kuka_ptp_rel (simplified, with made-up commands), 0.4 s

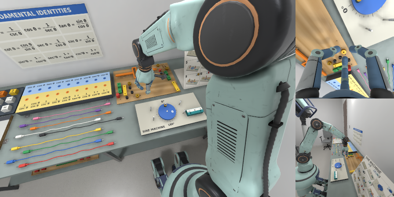R joints -14 17 103 -4 50 -107, 443 108 113, 0 -1 -100, -54 84 -1, 27, tips 0 -22 146, 19 11 146, -19 11 146. Torso joints 199. Base. Camera 45 194 635, 53 -13 -84, -24 -97 0

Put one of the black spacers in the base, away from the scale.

PTP_REL {A1 -4.53, A2 9.85, A3 -14.45, A4 -0.81, A5 4.72, A6 21.42}
GRIP(27.0)
